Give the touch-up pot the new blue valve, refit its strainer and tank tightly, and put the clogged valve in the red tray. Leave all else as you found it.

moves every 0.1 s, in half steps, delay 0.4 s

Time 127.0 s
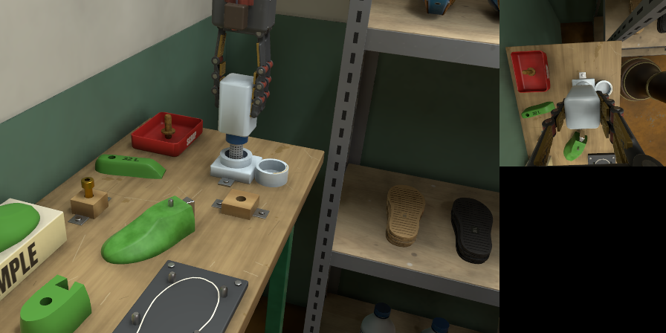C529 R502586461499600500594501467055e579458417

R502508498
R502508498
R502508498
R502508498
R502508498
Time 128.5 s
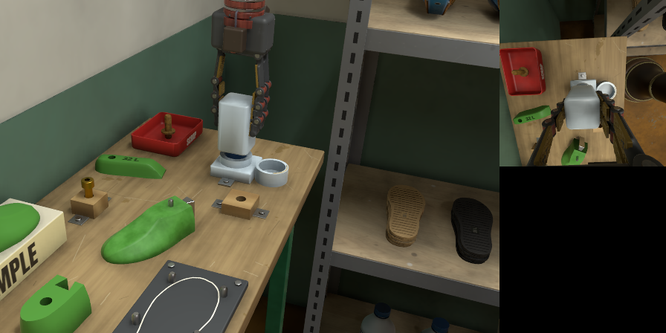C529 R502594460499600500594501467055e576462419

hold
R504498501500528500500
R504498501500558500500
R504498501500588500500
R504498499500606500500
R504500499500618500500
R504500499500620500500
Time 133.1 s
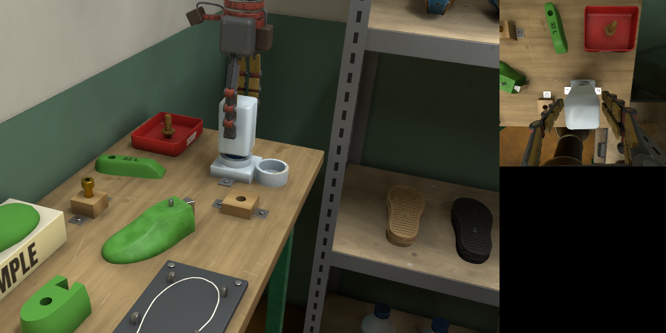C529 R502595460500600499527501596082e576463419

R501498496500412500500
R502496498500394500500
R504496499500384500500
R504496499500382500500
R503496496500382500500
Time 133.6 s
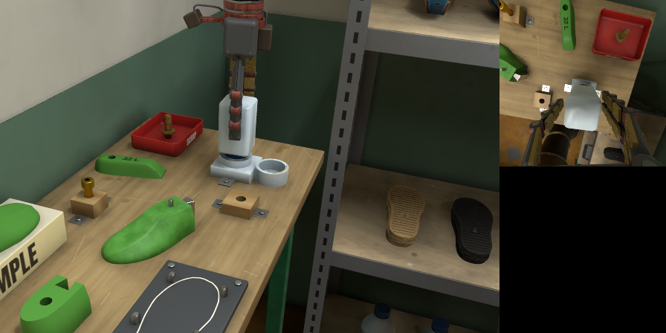C529 R502595460500600500502500600082e575463419

R502496498500382500500
R502496498500382500500
R502496498500382500500
R502496498500382500500
R502496498500382500500
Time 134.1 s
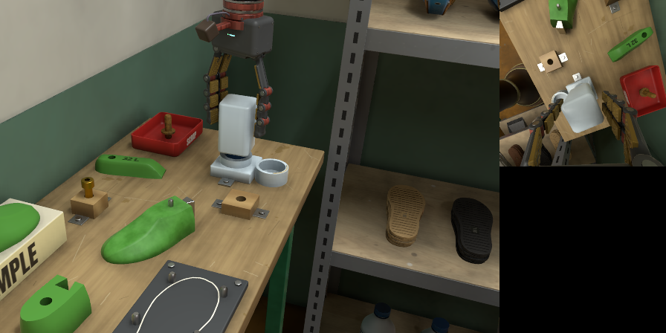C529 R502595460500600500416500554082e575463419

R502496498500382500500
R502496498500382500500
R502496498500380500500
R502496498502380500500
R502496498502382500500
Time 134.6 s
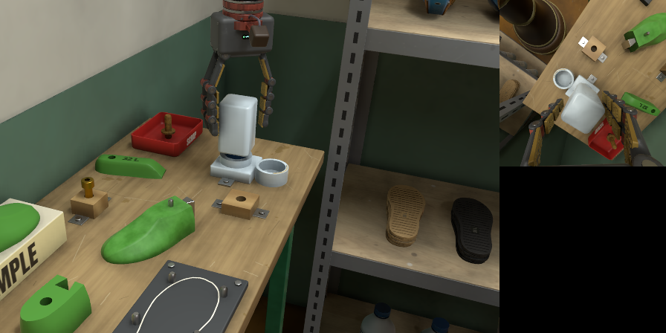C529 R502595460500600500411500455082e575463419

R502496498500382500500
R502496498500382500500
R502496498500382500500
R502496498500382500500
R502494498500382500500
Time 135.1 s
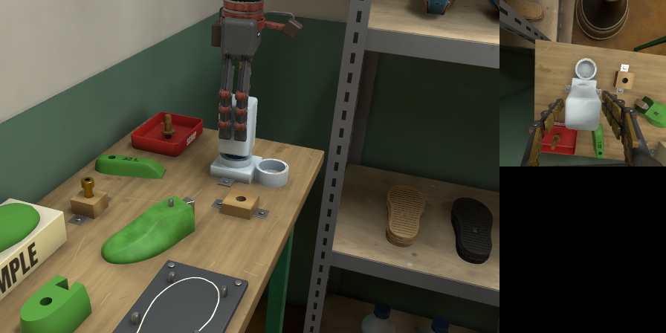C529 R502595460500600501494501400082e575463419

R502496498500394500500
R502496498502412500500
R500496498502444500500
R501496496500476500500
hold
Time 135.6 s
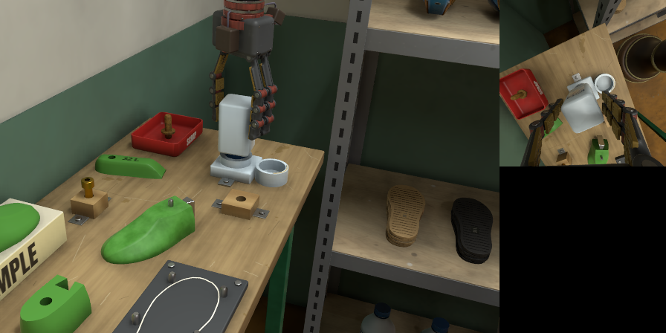C529 R502595460500600500583500444082e576463419

R502496498500500500460
hold
hold
hold
hold
hold
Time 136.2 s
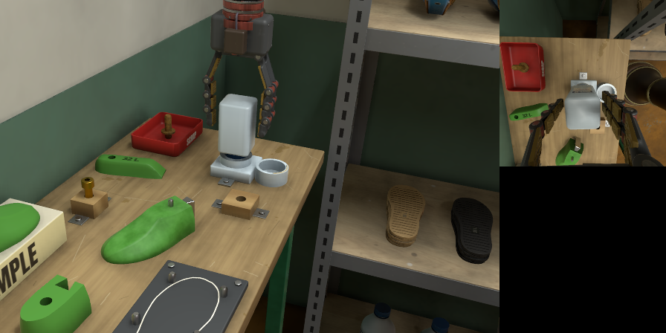C529 R502595460500600500597500474082e575463419

hold
hold
R502496498
hold
R502496498500502502500
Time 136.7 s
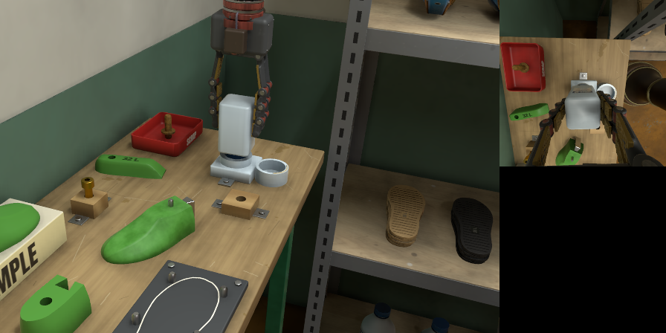C529 R502595460500600500597500474056e575463419

R502496498500526502500
R502496498500556502500
R502496498500586502500
R502498498500606502500
R502498498500616502500
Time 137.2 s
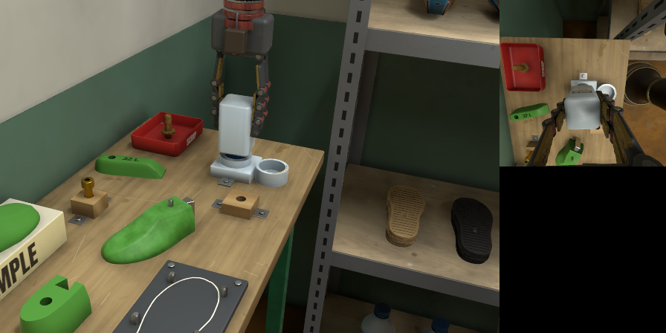C529 R502595460500600500597500474055e576463419

R502498498500618502500
R502498498502618502500
R502498498502620502500
R502498498502620502500
R502498498502618500500
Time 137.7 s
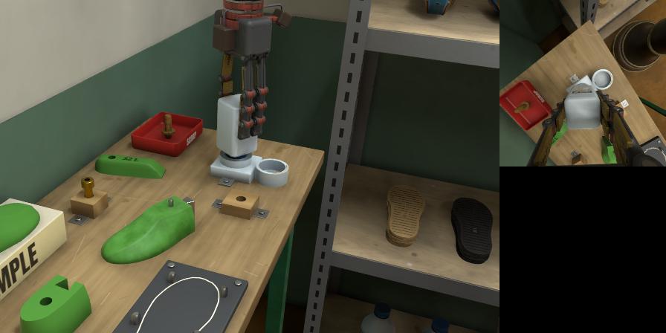C529 R502595460500600500553500415055e575463419

R502498498502618500500
R502498498502618500500
R502498498502620500500
R502498498502620500500
R502498498502618500500
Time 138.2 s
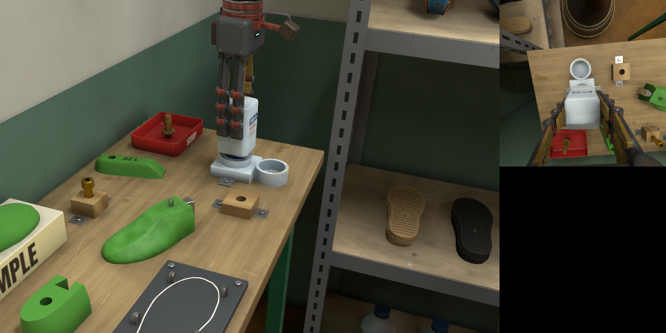C529 R502595460500600500454500411055e575463419

R502498498502618500500
R502498498500618500500
R502498498500618500500
R502498498500618500500
R502498498500620500500
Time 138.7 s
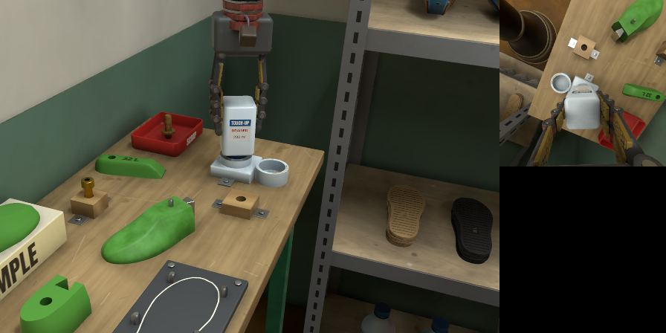C529 R502595460500600500400500494055e575463419

R502498498500620500500
R502498498500618500500
R502498498500606500500
R502498498500590500500
R502498498500558500500
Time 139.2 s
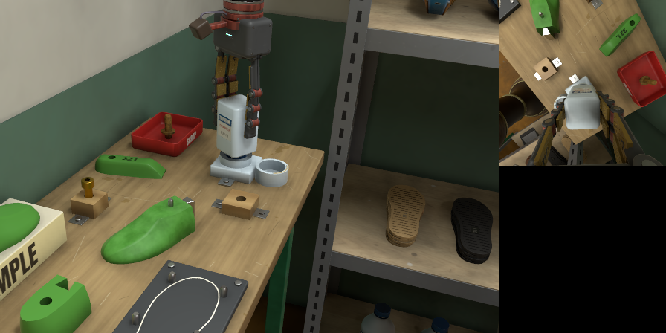C529 R502595460500600499444500583055e575463419

hold
hold
R502496498500500500500
hold
hold
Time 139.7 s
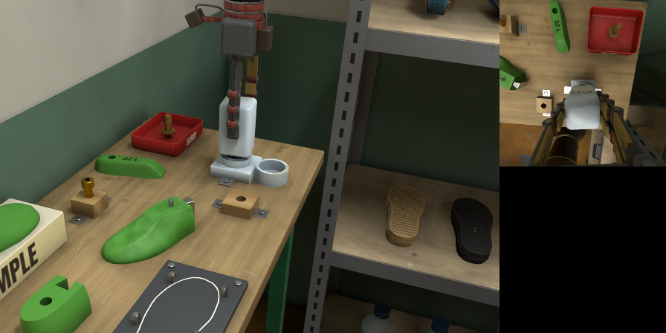C529 R502596460499600500524500597055e575463419

R502496498500500500527
hold
hold
hold
hold
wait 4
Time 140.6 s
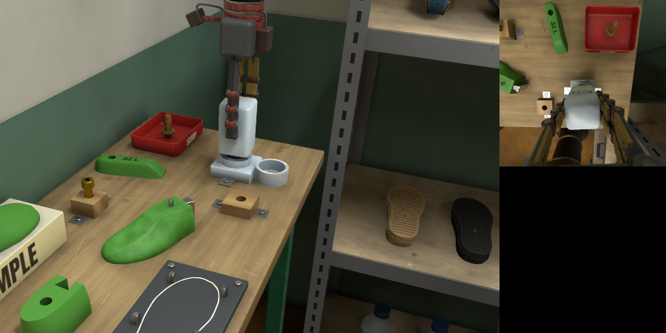C529 R502596460500600500526500597059e575463419

hold
R502498498500488500500
R502496498500460500500
R502496498500428500500
R502496498500402500500
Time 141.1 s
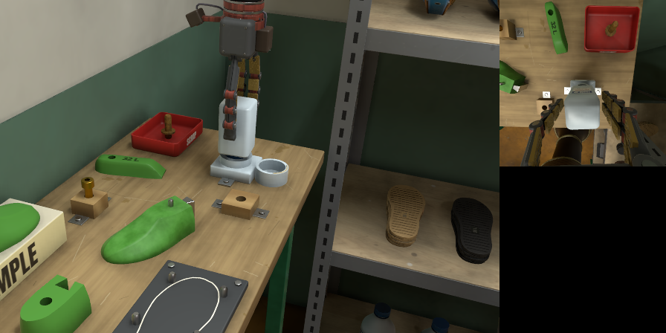C529 R502595460500600500526500597082e575463419

R503496496500388500500
R503496496500382500500
R502496498500382500500
R502496498500382500500
R502496498500382500500
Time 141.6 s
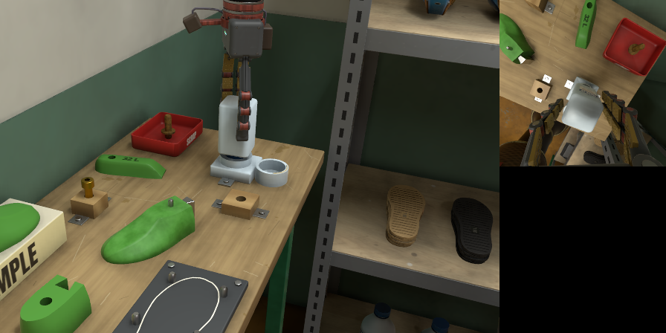C529 R502596460500600499473501596082e575463419

R502496498500382500500
R502496498500382500500
R502496498500382500500
R502496498500382500500
R502498498500382500500
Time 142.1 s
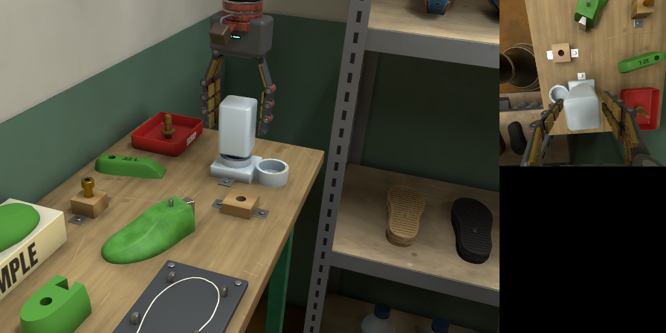C529 R502596460500600500403501525082e575463419

R502496498500382500500
R502496498500382500500
R502496498500382500500
R502496498502382500500
R502496498502382500500
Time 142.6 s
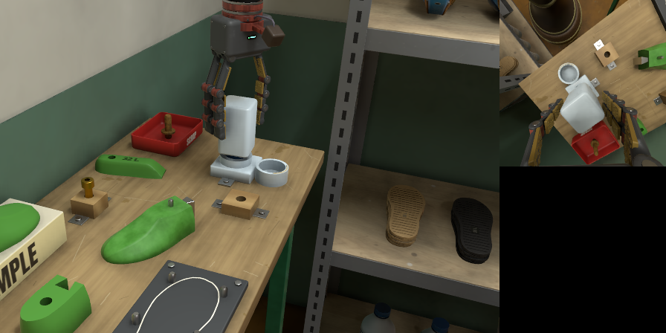C529 R502596460500600500429500430082e575463419

R502496498500382500500
R502496498500382500500
R502496498500382500500
R502496498500386500500
R502496498500400500500
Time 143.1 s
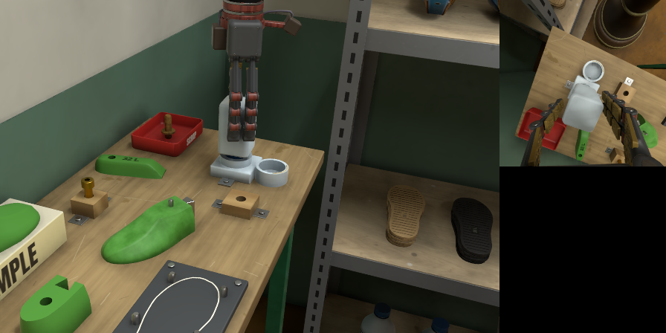C529 R502596460500600501524501403082e575463419

R502496498500426500500
R502496498500460500500
hold
hold
R503496496500502500460
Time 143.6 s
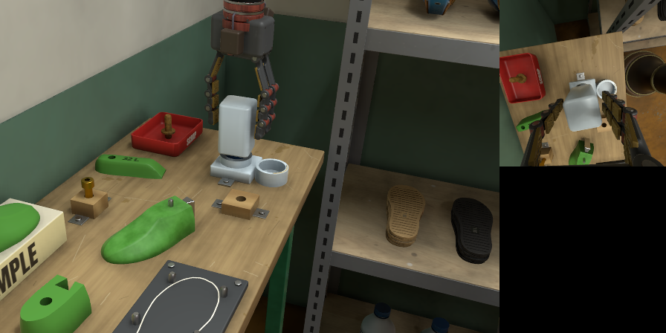C529 R502596460500600500593501464082e575463419

hold
hold
hold
hold
hold
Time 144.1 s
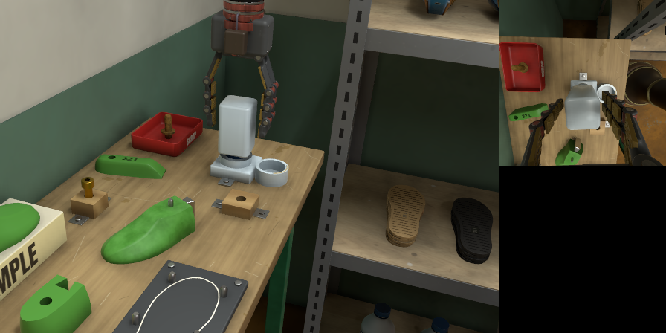C529 R502596460500600500597500474082e575463419

hold
hold
hold
hold
R502498498500514502500
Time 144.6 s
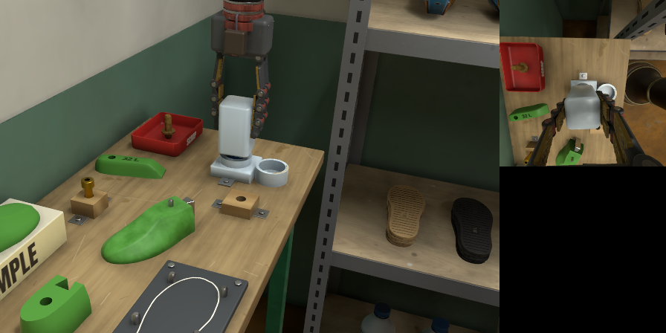C529 R502595460500600500597500474055e575463419

R502498498502552502500
R502498498502586500500
R502498498500602500500
R502498498502604502500
R502498498502604500500
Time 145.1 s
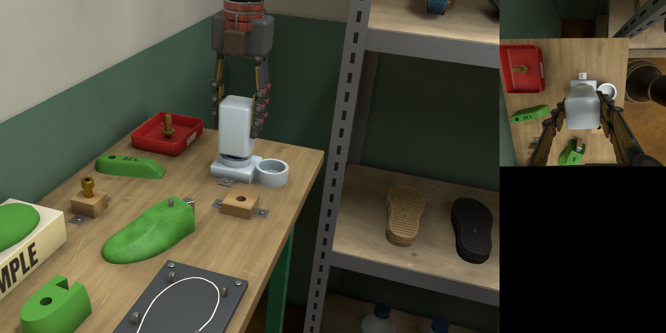C529 R502595460500600500595500467055e575463419

R502498498500604500500
R502498498502602500500
R502498498502602500500
R502498498502604500500
R502498498502604500500
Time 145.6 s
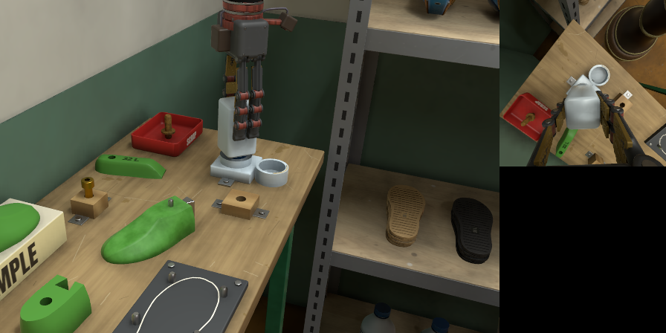C529 R502596460500600500535500406055e575463419

R504498499502604500500
R504498499502604500500
R502498498500604500500
R502498498500604500500
R502498498500604500500
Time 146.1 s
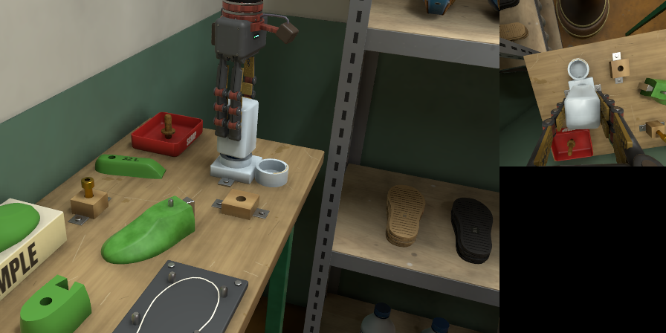C529 R502596460500600500448500415055e575463419

R502498498500596500500
R502498498500580500500
R502498498500562500500
R502498498500546500500
R502498498500534500500
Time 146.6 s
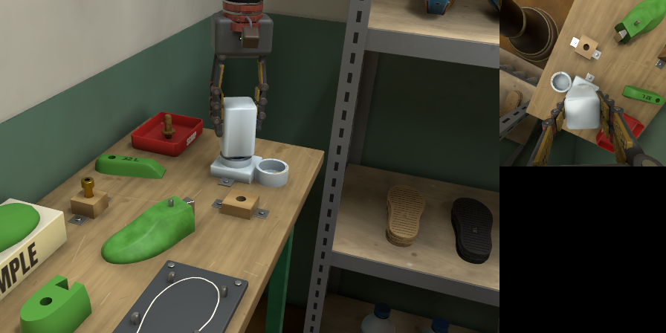C529 R502596460500600500401500489055e575463419

R503498496500526500500
R503498496500518500500
R502498498500510500500
R502496498500500500500
hold
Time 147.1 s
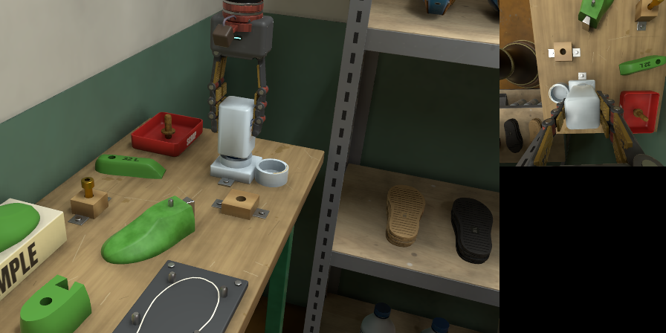C529 R502596460500600500405500532055e575463419

hold
hold
hold
R502496498500500500527
hold
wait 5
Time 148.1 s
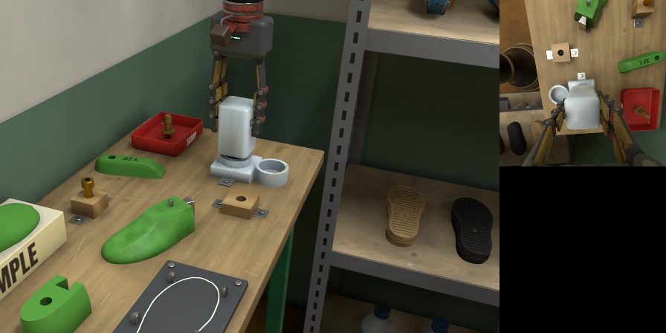C529 R502596460500600500406500535055e575463419

hold
hold
R502482498
R502458498502500500500
R502434498
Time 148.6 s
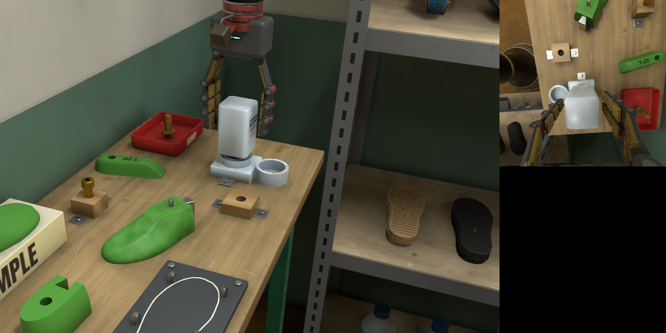C529 R502596460500600500406500535082e575463419

R503422496502500500528
R507426495501500506500
R513436494504500513500
R528450491508500524500
R541454485512500537500
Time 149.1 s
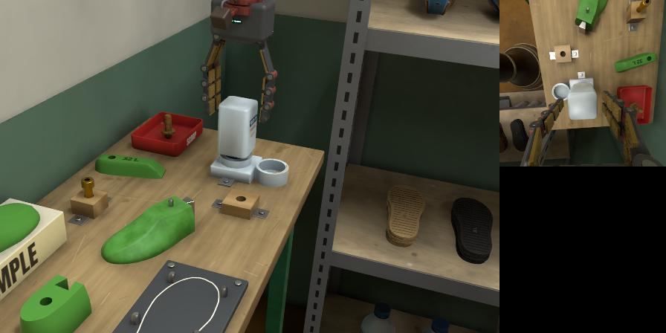C529 R502588460500600501406500535082e577460418

R552456481514498547500
R555454480515498552500
R550460481514500547500
R543466486513500541500
R534474490511500530500
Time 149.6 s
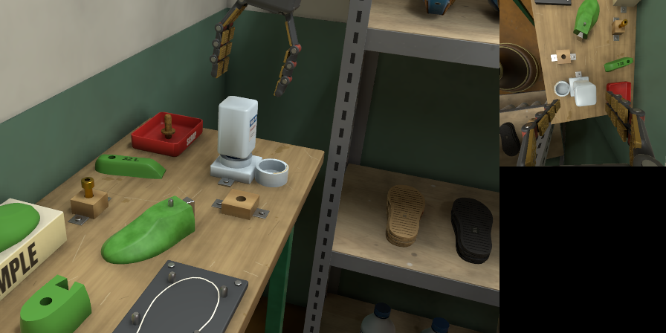C529 R508574458480598507409479534099e592447411

R523480494508500522500
R513486494504500513500
R507494497
hold
hold
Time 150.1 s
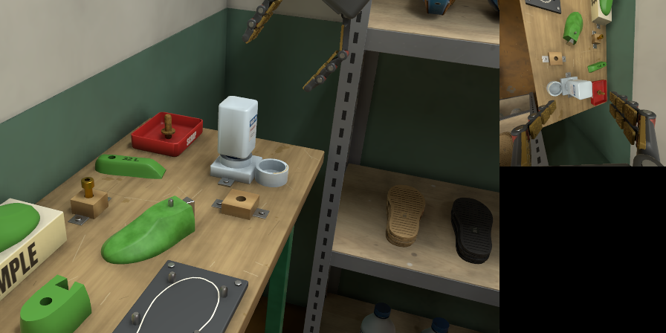C529 R519566455447583517423444530110e619441398

hold
R504496499
hold
hold
hold
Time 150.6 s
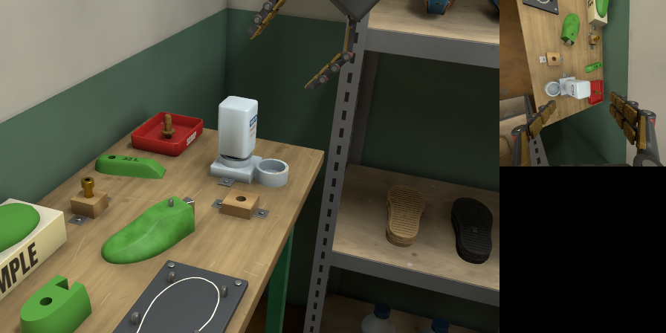C529 R520565455444581518425441529110e624443395

hold
hold
hold
hold
hold
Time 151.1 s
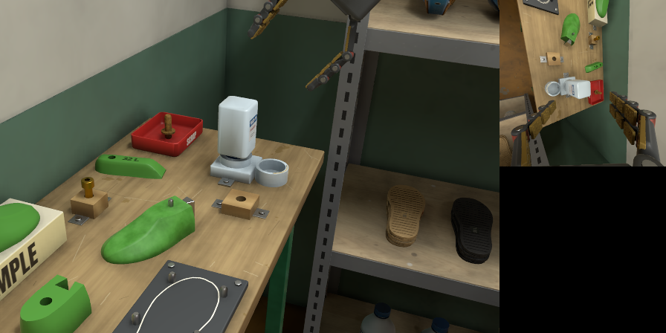C529 R520565455444581518425441529110e624443395

hold
hold
hold
hold
hold
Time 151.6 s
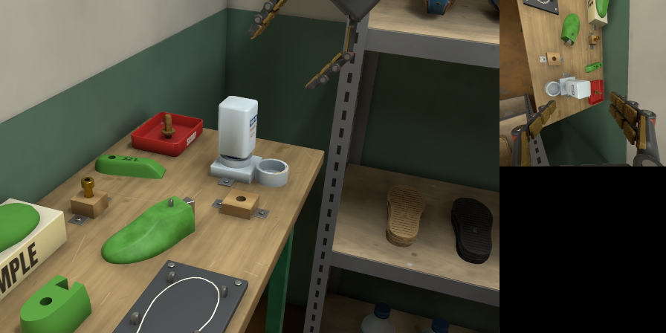C529 R520565455444581518425441529110e624443395

done
